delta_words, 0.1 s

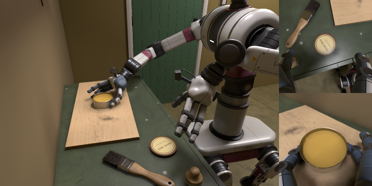R -177 447 779, -57 42 -71, -80 -11 58, 83, tips 0 -55 145, 23 78 145, 0 46 146, -23 80 144. L 113 350 496, -51 86 4, 6 0 100, 126, tips 0 76 145, 23 -103 129, 0 -74 147, -23 -103 129. Camera 483, -1 47 88, 100 2 0

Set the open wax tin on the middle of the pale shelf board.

R left 1 down 3 tipaway 0 close 9t500499500i500500500m500501500r500499501 L left 1t500500501i500499500m500500500r500499500
